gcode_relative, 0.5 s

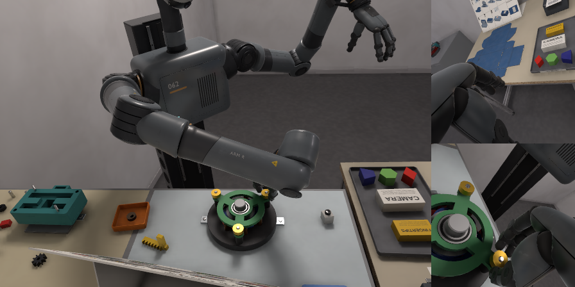R 486 -9 77, 1 1 -100, -100 5 -1, 24, tips 17 26 123, 25 66 124, 6 66 124, -13 40 67. L 371 504 281, 0 0 -100, -100 0 0, 96, tips 17 13 122, 29 -106 123, 6 -107 125, -18 -107 121. Base. Camera 935 -371 663, -72 37 -58, 53 84 -12

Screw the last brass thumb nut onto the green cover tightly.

T1 G91 G1 X2.2 Y-1.2 Z-0.8 A0.1 B0.1 C-26.0 S2.3
T1 M100 (thumb) 4.8 36.2 -17.5
T1 M100 (index) -1.3 -18.7 -7.3
T1 M100 (middle) 0.0 -19.6 -8.9
T1 M100 (ring) 0.0 0.1 -5.9
